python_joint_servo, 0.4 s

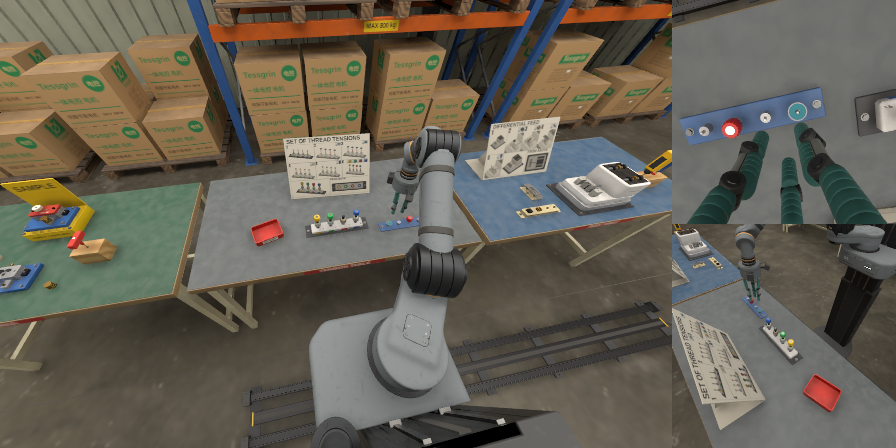R joints 35 -16 59 76 -14 52 -62, 620 -237 114, 1 0 -100, -50 87 0, 33. Torso joints 873. Camera 13 155 879, 60 -11 -80, -18 -98 0
arm.servo_j([0.613, -0.285, 1.026, 1.325, -0.241, 0.914, -1.087])
arm.gripper.move(0.033)
torso.move(0.873)

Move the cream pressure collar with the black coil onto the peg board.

arm.servo_j([0.500, -0.361, 0.955, 1.439, -0.227, 0.871, -0.888])
